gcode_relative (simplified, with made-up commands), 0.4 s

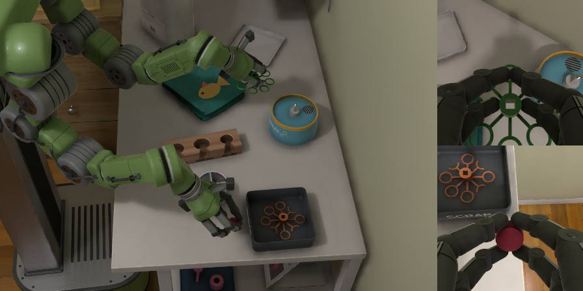R 471 -441 126, 56 -13 -82, -10 -99 9, 2, tips 19 -9 146, 18 9 146, -18 9 147, -18 -10 146. L 604 4 167, 61 36 -71, 51 -86 0, 0, tips 18 6 146, 18 -7 146, -18 -17 146, -18 19 146. Base. Camera 338 -1174 1350, 8 62 -78, 99 -13 1

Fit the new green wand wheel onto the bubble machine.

T1 G91 G1 X0.0 Y0.0 Z0.0 A0.0 B0.0 C0.0 S2.7
T2 G91 G1 X72.3 Y-53.4 Z4.1 A1.5 B-2.4 C-13.0 S0.0
